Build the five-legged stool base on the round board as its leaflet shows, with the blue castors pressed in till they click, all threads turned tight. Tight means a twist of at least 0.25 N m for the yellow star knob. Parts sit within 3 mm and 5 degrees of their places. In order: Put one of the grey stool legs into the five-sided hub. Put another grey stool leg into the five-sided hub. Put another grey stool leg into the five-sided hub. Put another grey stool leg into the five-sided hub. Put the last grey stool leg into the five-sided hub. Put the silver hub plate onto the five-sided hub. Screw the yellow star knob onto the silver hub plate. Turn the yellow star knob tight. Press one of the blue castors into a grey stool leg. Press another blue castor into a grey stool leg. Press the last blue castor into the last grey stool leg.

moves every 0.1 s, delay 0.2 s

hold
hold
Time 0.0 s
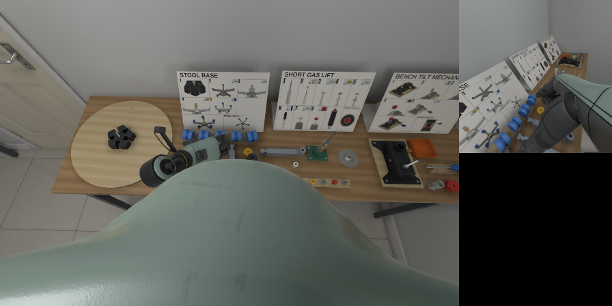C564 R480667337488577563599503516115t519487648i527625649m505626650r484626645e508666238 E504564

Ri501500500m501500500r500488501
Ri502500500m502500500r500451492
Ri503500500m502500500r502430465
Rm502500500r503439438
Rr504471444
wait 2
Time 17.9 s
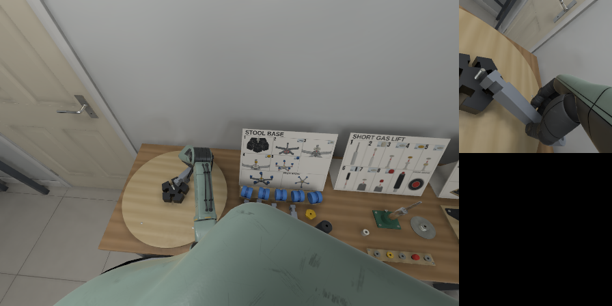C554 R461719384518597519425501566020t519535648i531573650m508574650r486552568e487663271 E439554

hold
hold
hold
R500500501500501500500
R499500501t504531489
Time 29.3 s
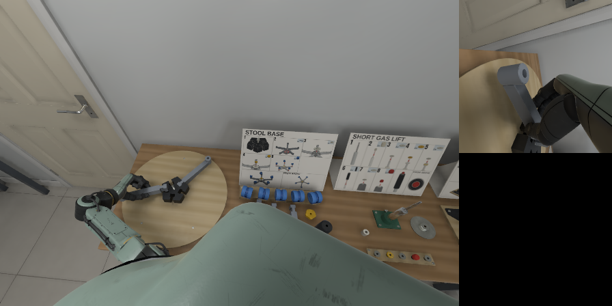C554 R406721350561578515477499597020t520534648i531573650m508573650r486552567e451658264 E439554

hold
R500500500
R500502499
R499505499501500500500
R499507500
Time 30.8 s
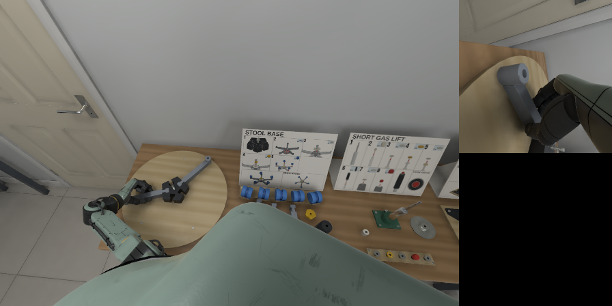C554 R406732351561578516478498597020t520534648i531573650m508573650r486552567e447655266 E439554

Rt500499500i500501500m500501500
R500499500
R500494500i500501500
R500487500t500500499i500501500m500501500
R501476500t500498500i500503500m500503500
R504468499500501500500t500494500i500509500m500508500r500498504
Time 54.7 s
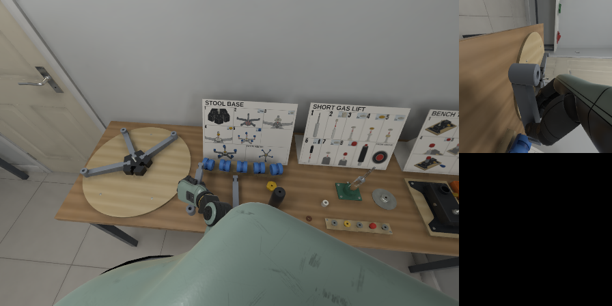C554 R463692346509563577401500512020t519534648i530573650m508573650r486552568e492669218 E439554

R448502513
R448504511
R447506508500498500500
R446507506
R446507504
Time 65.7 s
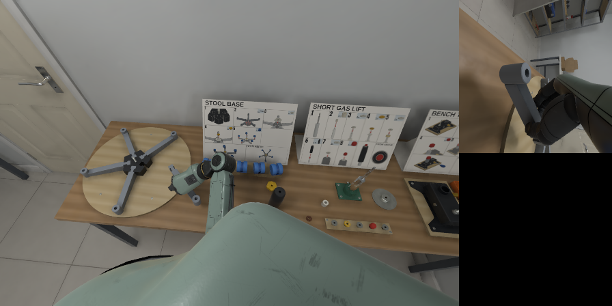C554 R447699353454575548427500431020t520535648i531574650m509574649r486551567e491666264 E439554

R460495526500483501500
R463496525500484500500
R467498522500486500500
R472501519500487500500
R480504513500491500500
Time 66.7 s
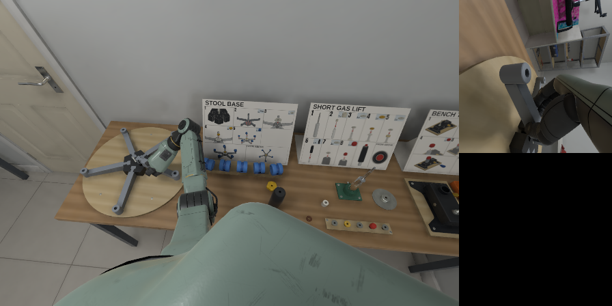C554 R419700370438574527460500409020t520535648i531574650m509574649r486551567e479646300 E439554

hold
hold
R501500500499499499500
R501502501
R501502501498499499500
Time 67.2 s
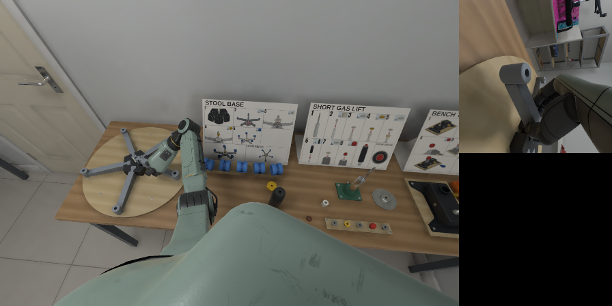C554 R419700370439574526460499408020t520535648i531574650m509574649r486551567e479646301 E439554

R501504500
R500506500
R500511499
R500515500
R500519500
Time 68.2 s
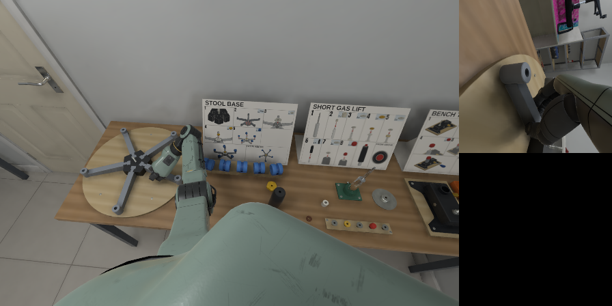C554 R420711370439575524461498408020t520535648i531574650m509574649r486551567e478642305 E439554

R500501500t503527491i498485495
Rt501512497i499493498m499494498
R500500500t500499500i500501500m500499500
Rm500501500
Ri500501500
R500496500t500500499i500501500m500501500
R500489500t500499500i500502500m500502500
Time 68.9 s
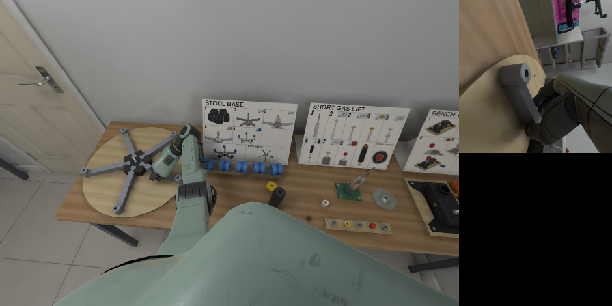C554 R420711370439575524461498408024t519533648i531575650m509575650r486551567e478642305 E439554

R500479500t500495500i500507500m500506500r500499502
R501470500t500492500i500510499m500510499r500498506
R507466500500503500500t500490501i500511500m500511500r500499506
R516466499500506501500t500490500i500511500m499511500r500499507
R527469499500509501500t500491500i500509500m499509500r500499506
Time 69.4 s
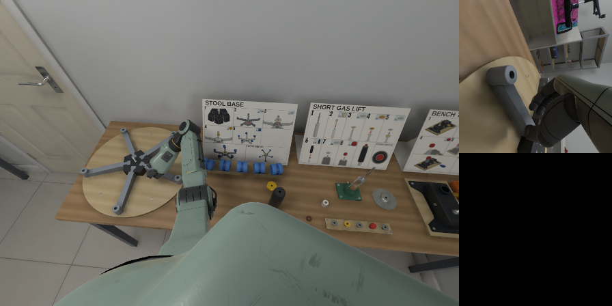C554 R420700370439576525460498408038t519527648i531584650m509584649r487550571e479645301 E439554

R535472499500513501500t500495500r500499505
R540474499501515502500m500503500r500499503
R543475499501516502500r500500502
R543474499500516502500
R543474499501516501500
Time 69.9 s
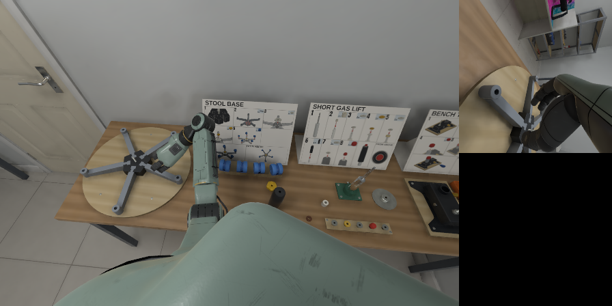C554 R438684370445574539441499419058t519517649i531594650m508594650r487548579e489655290 E439554

R542474500501516501500
R540475500501515501500
R533480500501512501500
R523487500500508500500
R512493501500505500500
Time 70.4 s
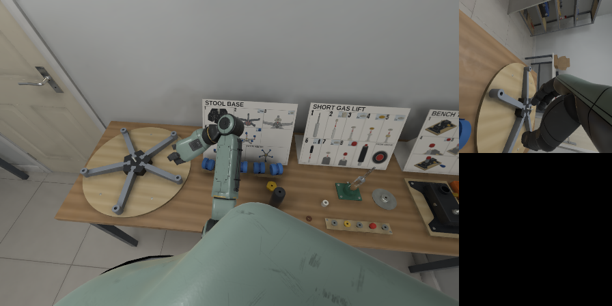C554 R461670370458572555420499440058t519517649i531595650m508595650r487549580e498659282 E439554

R504497501
hold
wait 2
Rt500496501i499505501m500493497
Rt500487502i495515502m498478485
Rt500477500i492524500m499464464
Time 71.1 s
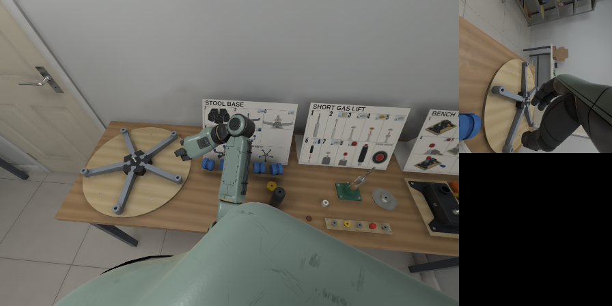C554 R466667371461572557416499445058t519517649i531595650m508595650r487549580e499659281 E439554

Rt500476498i493523498m500466450
Rt500482497i493515496m502481458
Ri496507498
Rm500500491
Rm500500497
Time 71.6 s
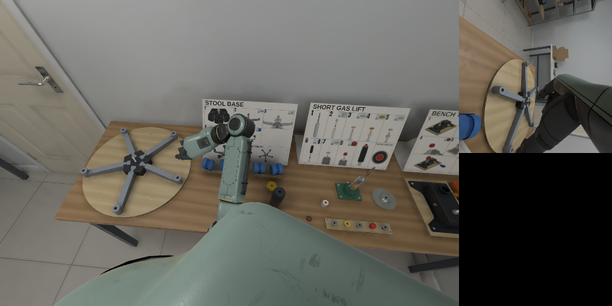C554 R466667371461572557417499445081t519488648i521623649m508552595r487549580e499659281 E439554

hold
B499500500
B494500500
B485500500
B476500501
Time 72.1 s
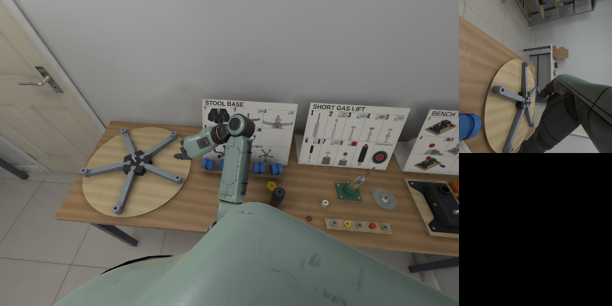C554 R466667370461572557416499445083t519487647i520625648m508552590r487549580e499659281 E439554

B467500501
B458500501
B451500501
B447500501
B443500501
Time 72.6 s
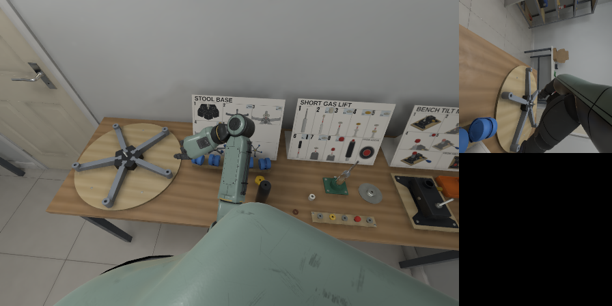C554 R466667371461572557416499445083t519487647i520625648m508552590r487549580e499659281 E439554

B441500501
B441500501
B443500500
B445500500
B450500501
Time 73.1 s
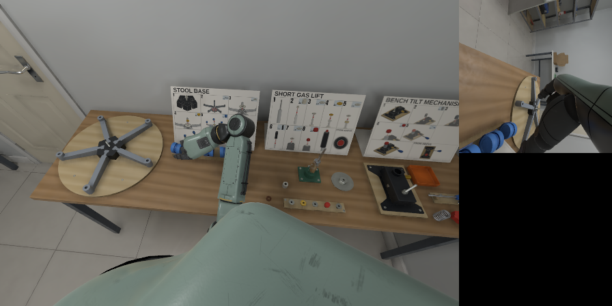C554 R466667371461572557417499445083t519487647i520625648m508552590r487549580e498659281 E439554

B456500501
B464500500
B473500500
B483500500
B492500500
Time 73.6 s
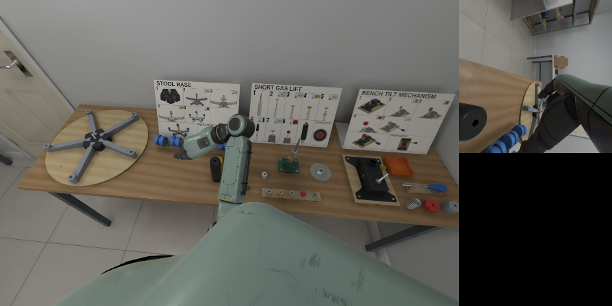C554 R466667371461572557417498445083t519487647i520625648m508552590r487549580e498659282 E439554

hold
hold
hold
hold
R507501495500503500500t501501501i500494502
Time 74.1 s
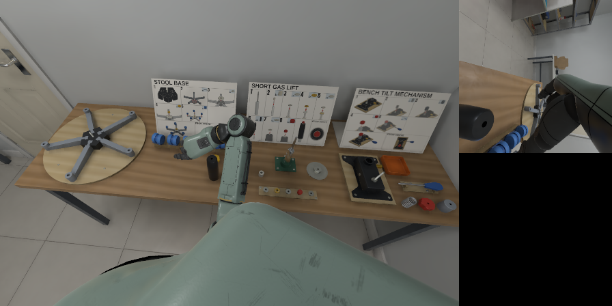C554 R466667371461572557417499445083t519487647i520625648m508552590r487549580e499659281 E439554

R516503490501507500500t500504501i500490501
R527506483501511501500t500508501i500488501
R538509477501515501500t500511501i500489500
R544510475501518500500t500511501i500490500
R546511477501518500500t500508499i500490500
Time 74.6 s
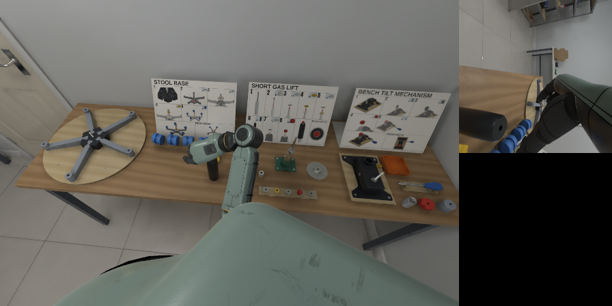C554 R478670364470571564409498459069t519494649i520612650m508552590r487549580e500664269 E439554

R547513480502518500500t500506499i500489500
R548515483502519500500t500507499i500489500
R549515486501519500500t500509500i500495500
R549514488501519499500t500511500i500496500
R550515491501519499500t500501500i500499500
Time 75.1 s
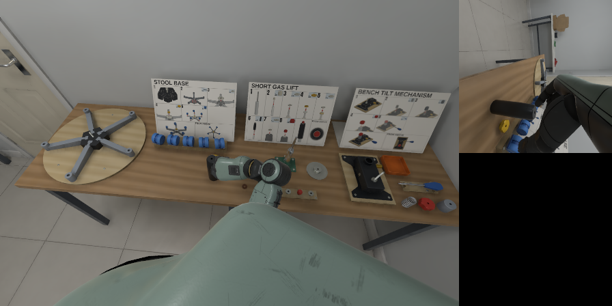C554 R505677353493569572400498493047t520508649i520596650m508552590r487549580e499669250 E439554

R550516494501519499500t500506500i500490499m500500499r500500499
R551515497501519499500t500501500i500499500m500500501r500499500
R551515499501519498500t500505500m500500501
R551515502501519498500t500504500m500500501r500500501
R551515504502520498500t500503500
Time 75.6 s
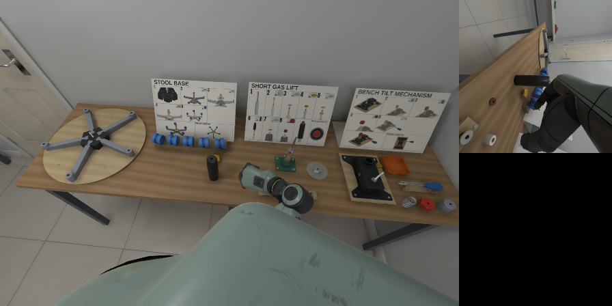C554 R534685350519568571404498528039t520514649i520593650m508552590r487548580e498669244 E439554

R551515506502520498500
R550514508501519498500
R550514511501519498500
R550514514501519498500
R550513517501519498500
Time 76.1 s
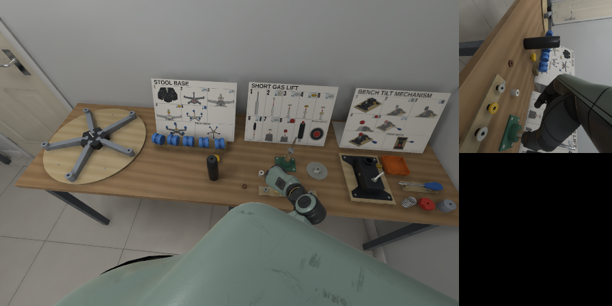C554 R562693353544566561420499560037t519517649i520594650m508552590r487548580e501669245 E439554

R549513519501519498500
R547512522501519497500
R546512525501519497500
R543511529501518498500
R539509530501516498500
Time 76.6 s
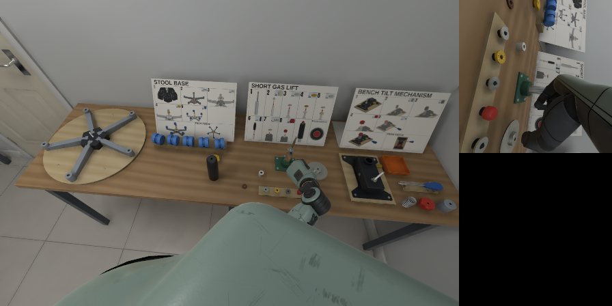C554 R590700362565563542446499584037t519517649i520594650m508552590r487548580e511666255 E439554

R529506525500512498500
R517503517500508498500
R507501509
hold
hold
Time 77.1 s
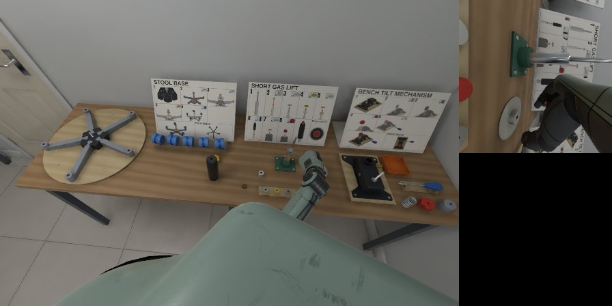C554 R605704372573562529463500593037t519517649i520594650m508552590r487548580e518662265 E439554

hold
hold
hold
R503509501t500503500i500497500
R505518503500501500500t500505500i500495500
R506522503
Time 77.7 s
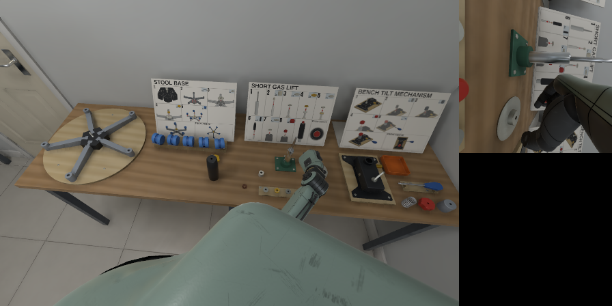C554 R605705373573561529463500593036t519518649i520594650m508552590r487548580e519661266 E439554

R507521503t500504500i500495500
R506518502t500504500i500495500
R505513502t500504500i500495500
R503506501t500504500i500495500
Rt500504500i500495500
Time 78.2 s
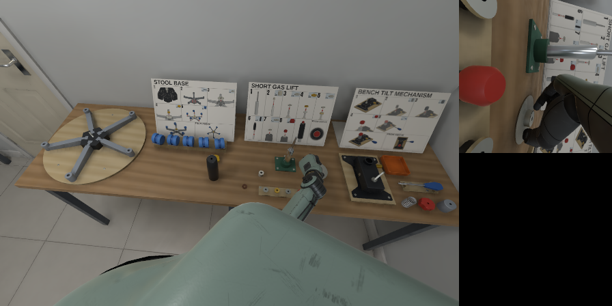C554 R608716374574561528464500593026t519524649i520586650m508552590r487548580e523659269 E439554

Rt500504500i500495500
Rt500505500i500494500
R500501500t500505500i500494500
Rt500505500i501494500
Rt501503499i501495499m500500499r500500499
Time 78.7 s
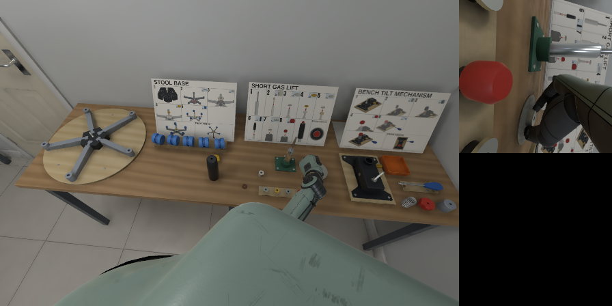C554 R609716374574561529464500593018t519530649i520581651m508552590r487548580e523659270 E439554

Rt501509498i502490497m500500497r500500497
Rt501515496i502485495m500499496r500500496
Rt501516496i502484495m500500496
Rt501516496m500500496r500500496
Rm500500496
Rm500500496r500500497
R499495500m500500496r500501497
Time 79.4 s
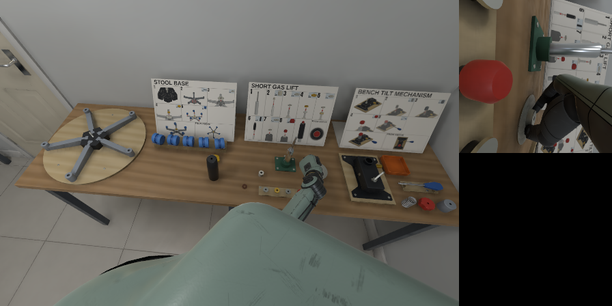C554 R609716374574561529464500593016t519531648i520579650m508552584r487549575e523659270 E439554

R498488499500500500500
R493479497501498500500t501513497i502487497m500500496r500501497
R484475493500495500500t501508498i501491498r500501497
R472475488500492500500t501510498i501490498m500501497r500501497
R463478484500490500500t501512497i502488497
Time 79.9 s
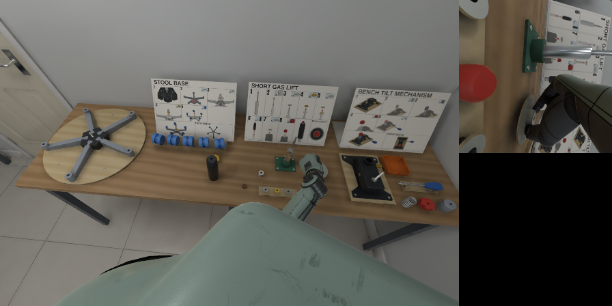C554 R606710373573561531462499592016t519531649i520579650m508552579r487550571e519661266 E439554

R458480482500489500500t501514497i502487497m500502498r500501498
R456481483501489500500t501515496i502485496
R456482485501489500500t501516497i502484496
R455481487500489500500t502516496
R455481490500489500500
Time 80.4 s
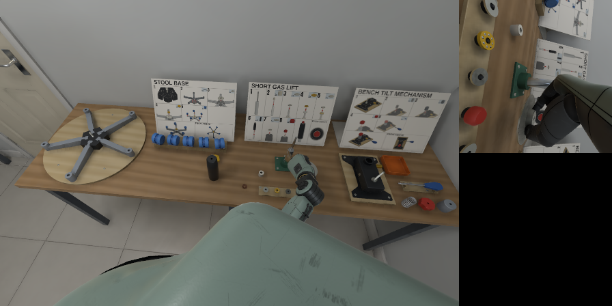C554 R584698365566561544445499583017t519531648i520579650m508554575r486551567e506667252 E439554

R454481492500488500500
R454481495500488500500
R454480499500489500500
R455480502500488500500
R455480505500487501500
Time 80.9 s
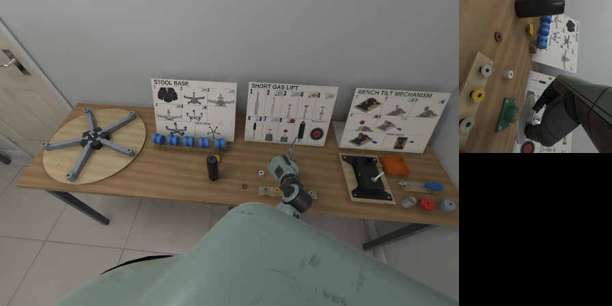C554 R559688361556561557429500570017t520531648i520579650m508554575r486551567e498669244 E439554

R455480507500487501500
R455480509500487501500
R454480511500486500500
R455481512500485500500
R457482512500485501500
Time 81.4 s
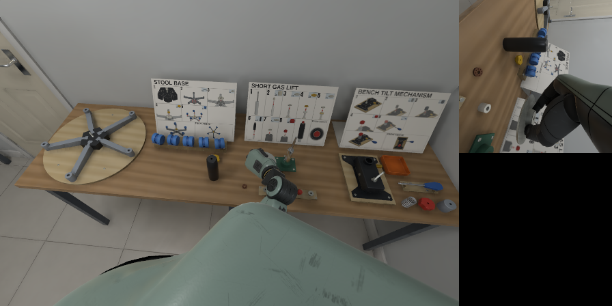C554 R533677365541561568415500552017t520531648i520579650m508554575r486551567e496669245 E439554

R461485511500486501500
R470488509500488501500
R481492506500492501500
R491496503501496500500
R497498501
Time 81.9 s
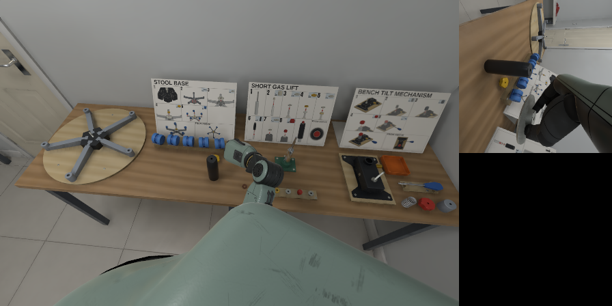C554 R513669371524561575405500530017t520531648i520579650m508554575r486551567e498668252 E439554

R499499500500499501500
hold
hold
hold
B504500500
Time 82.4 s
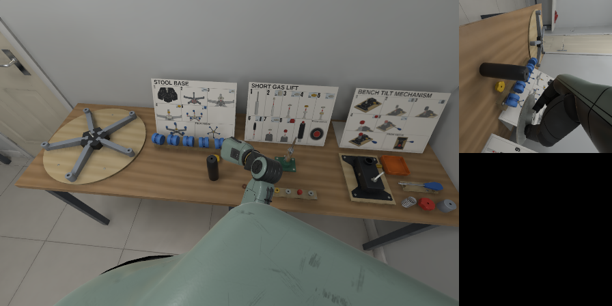C554 R511669372522561576404499528017t520531648i520579650m508554575r486551567e498668252 E439554

B511500500
B520500500
B527500500
B535500500
B541500500
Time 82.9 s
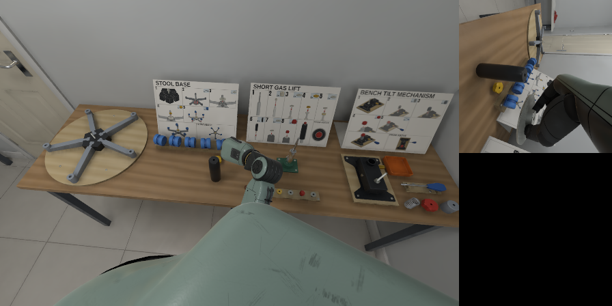C554 R511669372521561576404499528017t520531648i520579650m508554575r486551567e496668254 E439554

B547500500
B552500500
B556500500
B559500500
B561500500
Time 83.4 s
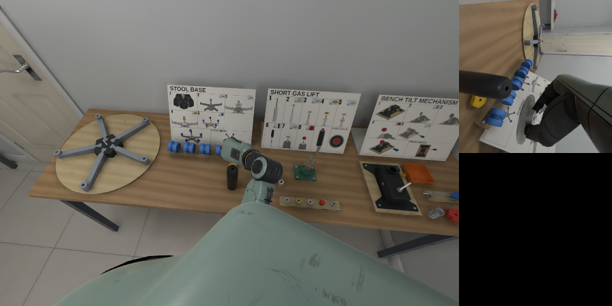C554 R511669372521561576404499528017t520531648i520579650m508554575r486551567e495668254 E439554

B562500500
B562500500
B560500500
B557500500
B554500500
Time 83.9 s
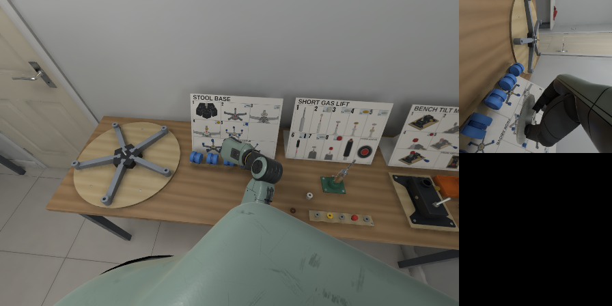C554 R511669372522561576404499528017t520531648i520579650m508554575r486551567e496668254 E439554

B550500500
B544500500
B538500500
B532500500
B525500500
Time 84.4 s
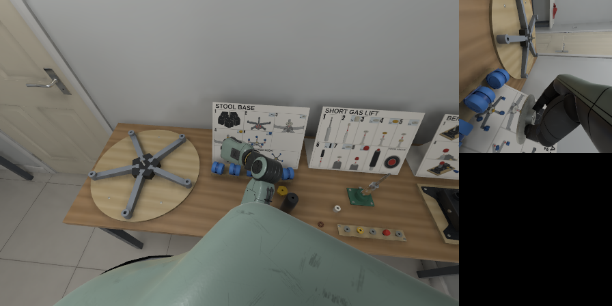C554 R511669372522561576404499528017t520531648i520579650m508554575r486551567e497668253 E439554

B516500500
B508500501
hold
hold
hold
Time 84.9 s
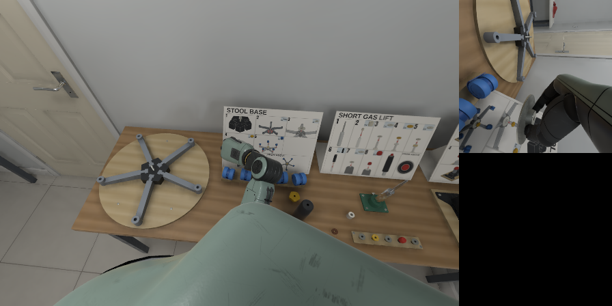C554 R511669372522561576404499528017t520531648i520579650m508554575r486551567e499668252 E439554

hold
R498500500
R492501499500498500500
R483503499500495500500
R469507499500491500500
